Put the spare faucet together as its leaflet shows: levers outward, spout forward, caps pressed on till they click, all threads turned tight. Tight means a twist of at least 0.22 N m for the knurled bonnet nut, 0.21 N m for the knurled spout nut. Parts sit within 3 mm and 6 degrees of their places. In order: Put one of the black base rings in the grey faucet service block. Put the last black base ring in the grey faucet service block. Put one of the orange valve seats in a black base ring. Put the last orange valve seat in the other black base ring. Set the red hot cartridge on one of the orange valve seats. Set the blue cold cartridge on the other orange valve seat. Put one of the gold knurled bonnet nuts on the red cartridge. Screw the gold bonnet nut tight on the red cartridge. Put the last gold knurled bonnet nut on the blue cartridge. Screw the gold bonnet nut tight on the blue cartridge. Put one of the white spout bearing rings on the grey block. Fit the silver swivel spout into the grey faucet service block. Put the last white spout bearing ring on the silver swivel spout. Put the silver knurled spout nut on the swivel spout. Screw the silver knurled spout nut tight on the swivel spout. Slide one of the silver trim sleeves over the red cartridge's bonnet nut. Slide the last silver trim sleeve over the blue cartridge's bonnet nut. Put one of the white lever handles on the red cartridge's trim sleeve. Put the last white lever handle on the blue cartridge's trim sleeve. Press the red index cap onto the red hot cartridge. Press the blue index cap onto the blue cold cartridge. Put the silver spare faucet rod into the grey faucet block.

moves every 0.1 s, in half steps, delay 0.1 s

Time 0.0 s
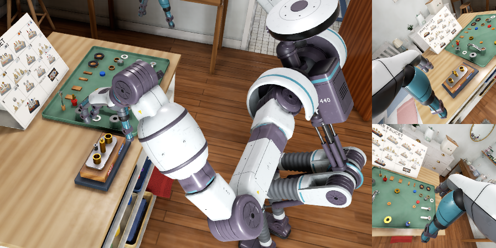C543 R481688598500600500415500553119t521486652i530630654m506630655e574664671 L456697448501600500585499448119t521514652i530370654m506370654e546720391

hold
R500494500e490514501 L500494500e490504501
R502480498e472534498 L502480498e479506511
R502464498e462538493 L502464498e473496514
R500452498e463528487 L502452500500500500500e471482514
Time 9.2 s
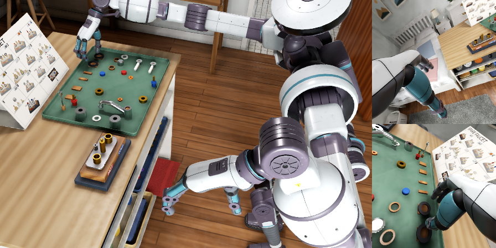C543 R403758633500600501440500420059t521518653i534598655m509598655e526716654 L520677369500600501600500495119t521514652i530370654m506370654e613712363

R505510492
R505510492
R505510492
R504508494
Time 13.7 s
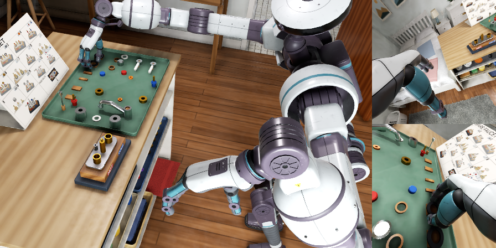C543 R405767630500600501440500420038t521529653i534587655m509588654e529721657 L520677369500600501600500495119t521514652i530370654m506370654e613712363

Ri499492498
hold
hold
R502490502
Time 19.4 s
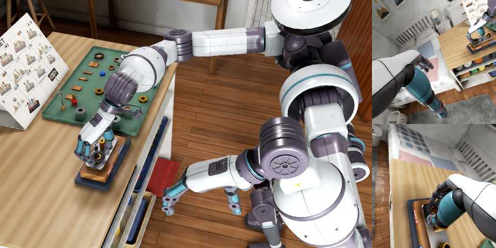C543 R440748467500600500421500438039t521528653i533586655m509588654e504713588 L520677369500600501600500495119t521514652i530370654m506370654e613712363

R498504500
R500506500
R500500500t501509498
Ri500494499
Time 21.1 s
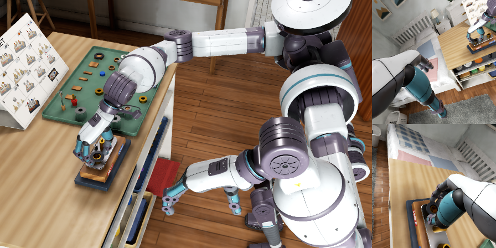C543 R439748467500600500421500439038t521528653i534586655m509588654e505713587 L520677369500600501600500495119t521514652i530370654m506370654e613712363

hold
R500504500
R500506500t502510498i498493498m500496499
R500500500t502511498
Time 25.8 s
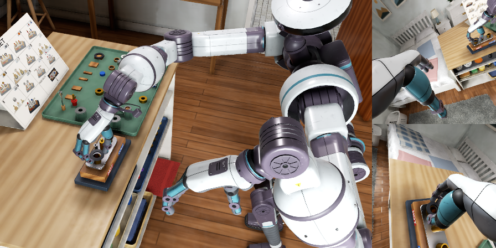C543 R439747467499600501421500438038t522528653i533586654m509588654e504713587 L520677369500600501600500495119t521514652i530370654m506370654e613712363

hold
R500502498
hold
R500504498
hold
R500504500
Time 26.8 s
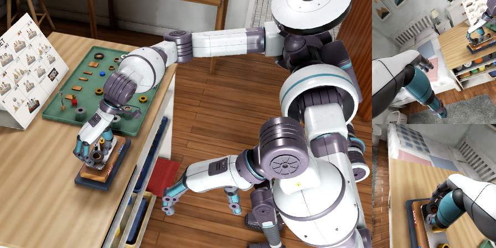C543 R439748467499600501421500438038t522528653i533586654m509588654e505714587 L520677369500600501600500495119t521514652i530370654m506370654e613712363

hold
R500504500
hold
R500504500
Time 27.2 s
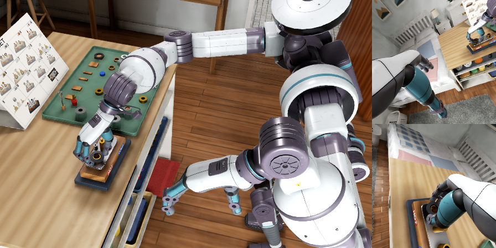C543 R439748467499600501421500438038t522528653i533586654m509588654e505714587 L520677369500600501600500495119t521514652i530370654m506370654e613712363

R500506500
R500510500t500510498i499492498
R500500500
hold
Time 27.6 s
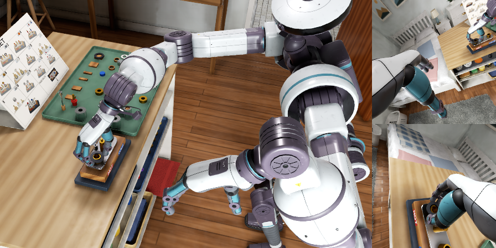C543 R439749467499600501421500438038t521528653i533586654m509587654e505714587 L520677369500600501600500495119t521514652i530370654m506370654e613712363

hold
hold
hold
hold
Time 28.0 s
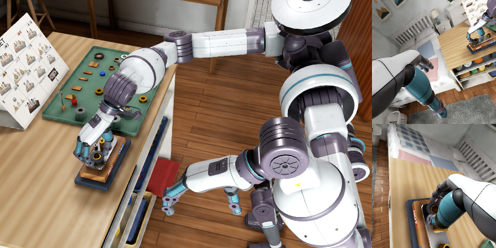C543 R439748467499600501421500438038t521528653i533586654m509588654e505714587 L520677369500600501600500495119t521514652i530370654m506370654e613712363

hold
R500498500
hold
R498496500
R496498500
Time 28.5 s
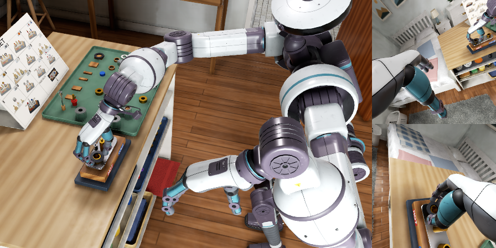C543 R439748467499600501421500438038t521528653i533586654m509588654e505714587 L520677369500600501600500495119t521514652i530370654m506370654e613712363

hold
R500502500
R500504500
R500506500
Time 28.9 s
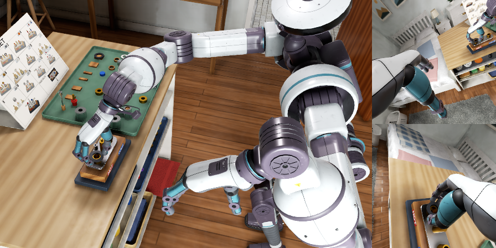C543 R439748467499600501421500438038t521528653i533586654m509588654e505714587 L520677369500600501600500495119t521514652i530370654m506370654e613712363

R500506500
R500506500
R498498500
hold
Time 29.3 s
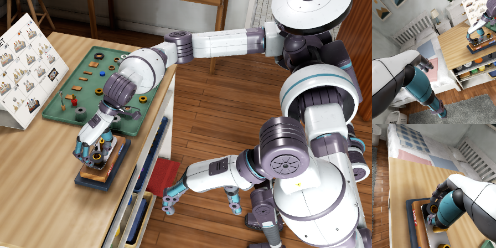C543 R439749467499600501421500438038t521528653i533586654m509587654e505714587 L520677369500600501600500495119t521514652i530370654m506370654e613712363

R500500500
hold
hold
hold
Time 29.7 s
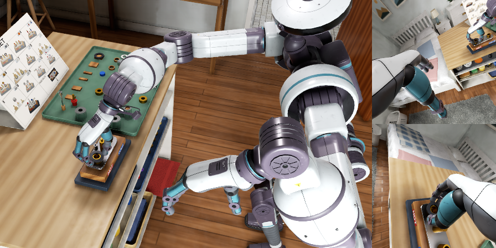C543 R439748467499600501421500438038t521528653i533585654m509587654e505714587 L520677369500600501600500495119t521514652i530370654m506370654e613712363

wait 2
R500502500
Rt502511499
R500502502
hold
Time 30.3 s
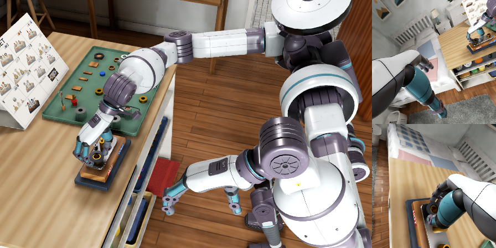C543 R439749467499600501421500438038t521528653i533585654m509587654e505714587 L520677369500600501600500495119t521514652i530370654m506370654e613712363

R498502502
R496502500
R498502498
R500500496
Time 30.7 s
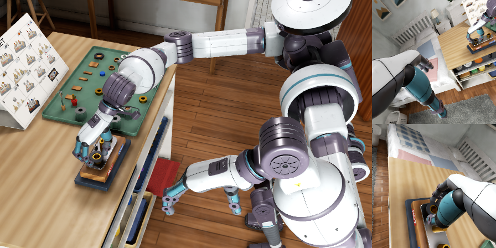C543 R438749467500600501421500438038t521527653i533585654m509587654e505715587 L520677369500600501600500495119t521514652i530370654m506370654e613712363

R500500496
R500502496
R502502496
R504502496
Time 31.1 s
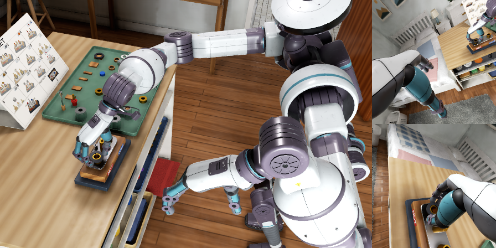C543 R438749467499600501421500438038t521527653i533585654m509587654e505715586 L520677370500600501600500495119t521514652i530370654m506370654e613712363

hold
R504502498
hold
R504502500
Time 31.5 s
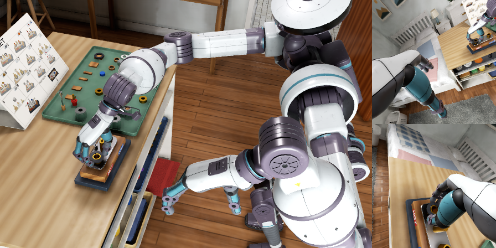C543 R439749467499600501421500438038t520527653i533585654m509587654e505715587 L520677370500600501600500495119t521514652i530370654m506370654e613712363

hold
R504502500
R502502502
hold
R500502502
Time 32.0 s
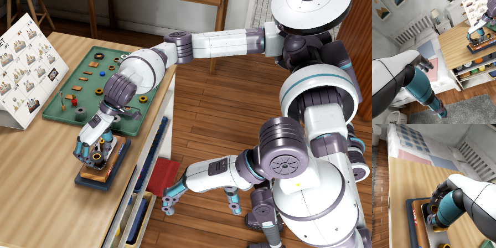C543 R439749467499600501421500438038t520528653i533585654m509588654e505715587 L520677369500600501600500495119t521514652i530370654m506370654e613712363

hold
R498502502
hold
R498502500
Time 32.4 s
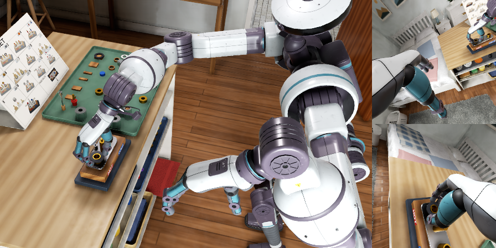C543 R439750467499600501421500438038t521528654i533586654m509587654e505715587 L520677369500600501600500495119t521514652i530370654m506370654e613712363

R496502498
R498502498
R502502498
R502502498
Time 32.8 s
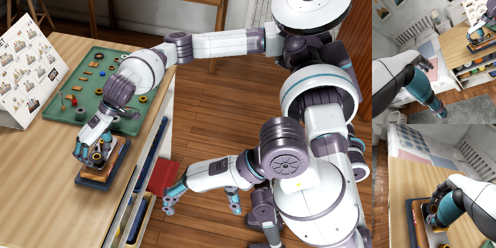C543 R438750467499600501421500438038t522527654i533585654m509587654e505715587 L520677369500600501600500495119t521514652i530370654m506370654e613712363

hold
R502500498
hold
hold
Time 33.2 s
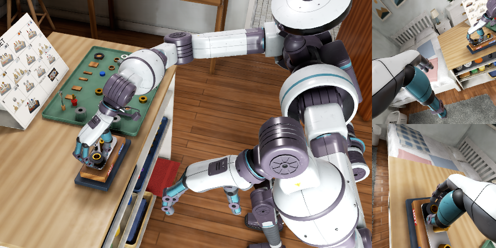C543 R439750467499600501421500438038t521528654i533585654m509587654e505715587 L520677369500600501600500495119t521514652i530370654m506370654e613712363

R502502498
R502506496
R502510496
R502514496
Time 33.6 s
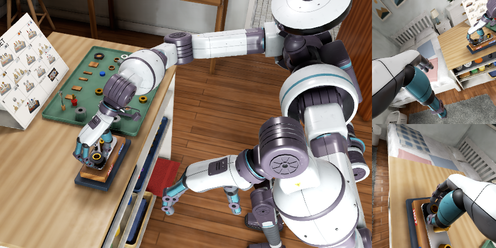C543 R439751467499600501421500438038t521528653i533585654m509587654e505716587 L520677370500600501600500495119t521514652i530370654m506370654e613712363

R500498498
hold
hold
hold
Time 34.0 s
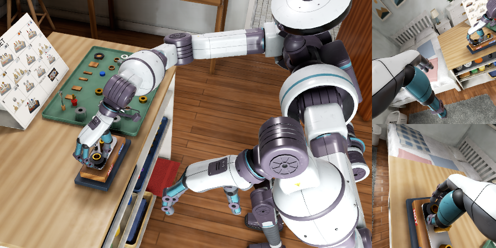C543 R439751467499600501421500438038t521527654i533585654m509587654e505716587 L520677369500600501600500495119t521514652i530370654m506370654e613712363

hold
hold
R502498496t502509499i500496500m500498500
Rt500502500i500499500m500499500
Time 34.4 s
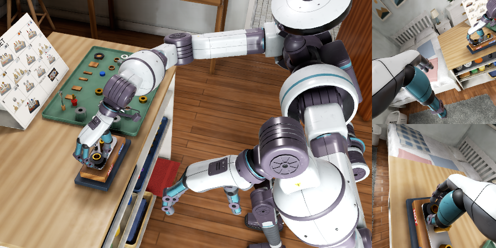C543 R439751467499600501421500438038t521527654i533585654m509587654e505716586 L520677369500600501600500495119t521514652i530370654m506370654e613712363

Rt500499500i500501500m500501500
Ri500503500
Rt499498500i500503500m500501500
Ri500502500m500502500
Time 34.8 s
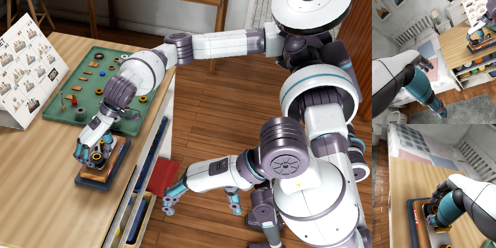C543 R439751466499600501421500438040t521526654i533585654m509588654e505716586 L520677369500600501600500495119t521514652i530370654m506370654e613712363

Rt500496500i500504500m500504500
Rt500493499i500508500m500507500
Ri500508500m500506500
Rt500497499
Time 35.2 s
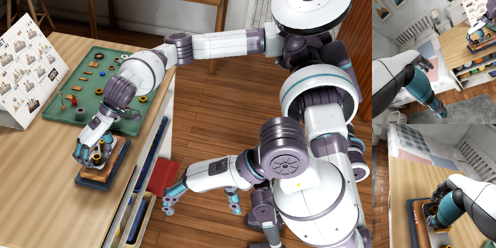C543 R439751466499600501421500438051t521521653i533592654m509593654e505716586 L520677369500600501600500495119t521514652i530370654m506370654e613712363

Rt501499500i500503500m500502500
hold
R500498500
R500486502t500501500
R500468506
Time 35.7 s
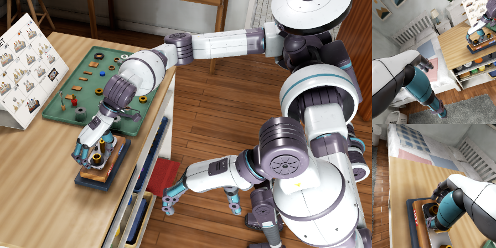C543 R439750467499600501421500438057t521519653i533596654m509596654e505716586 L520677369500600501600500495119t521514652i530370654m506370654e613712363

R499448508500502500500
R497434514500504500500
R494420532500512500500e495456518
R490418555500520500500e494446534
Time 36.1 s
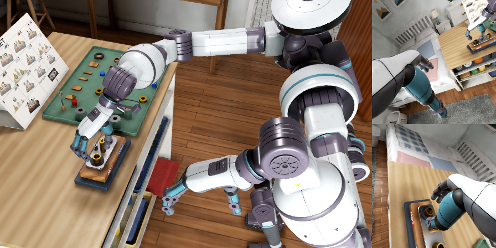C543 R438738469499600500420500440056t521520653i533596654m509596654e504709588 L520677369500600501600500495119t521514652i530370654m506370654e613712363

R487420579500528500500
R483430597500534500500
R483442607500538500500
R480454613502542498500e507472567
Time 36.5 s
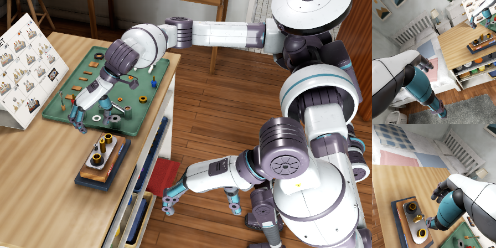C543 R435722487499600500409499460056t521520653i533596654m509596654e504701601 L520677369500600501600500495119t521514652i530370654m506370654e613712363

R480464615502542498500e508474561
R480470617502542500500e510478561
R480476619502544500500e512484559
R480480621502544498500e514482559
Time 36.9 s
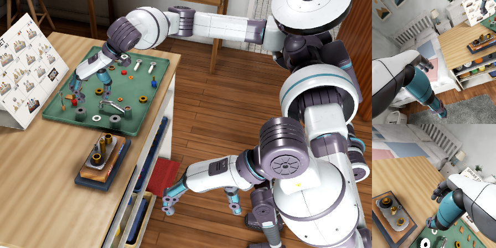C543 R432714512499600500401499490056t521520653i533596654m509596654e506697615 L520677369500600501600500495119t521514652i530370654m506370654e613712363

R480486621502544498500
R478490621502544500500
R478494621502544500500
R480498621502544498500e517492547
